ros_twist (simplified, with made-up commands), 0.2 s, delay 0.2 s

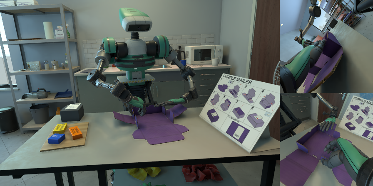R 476 -126 84, -40 1 -92, -7 100 4, 28, tips 15 25 124, 21 68 126, 4 68 126, -13 69 122, -28 70 109. L 413 100 11, 23 -49 -84, 15 87 -47, 29, tips 51 -105 75, 27 -144 97, 4 -154 102, -18 -145 97, -40 -123 85. Base. Camera 1439 -339 456, -94 24 -25, 26 97 -5

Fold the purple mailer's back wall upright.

right_twist: {linear: {x: 0.010, y: -0.001, z: -0.009}, angular: {x: 0.00, y: 0.00, z: 0.00}}
right_gripper: {position: 0.027}
right_thumb: {thumb_x: 0.000, thumb_y: 0.000, thumb_z: 0.000}
right_index: {index_x: 0.000, index_y: 0.000, index_z: 0.000}
right_middle: {middle_x: 0.000, middle_y: 0.000, middle_z: 0.000}
right_ring: {ring_x: 0.000, ring_y: 0.000, ring_z: 0.000}
right_little: {little_x: 0.000, little_y: 0.000, little_z: 0.000}
left_twist: {linear: {x: 0.000, y: 0.000, z: 0.000}, angular: {x: 0.00, y: 0.00, z: 0.00}}
left_gripper: {position: 0.036}
left_thumb: {thumb_x: 0.000, thumb_y: 0.000, thumb_z: 0.000}
left_index: {index_x: 0.000, index_y: 0.000, index_z: 0.000}
left_middle: {middle_x: 0.000, middle_y: 0.000, middle_z: 0.000}
left_ring: {ring_x: 0.000, ring_y: 0.000, ring_z: 0.000}
left_little: {little_x: 0.000, little_y: 0.000, little_z: 0.000}
cmd_vel: {linear: {x: 0.000, y: 0.000}, angular: {z: 0.00}}
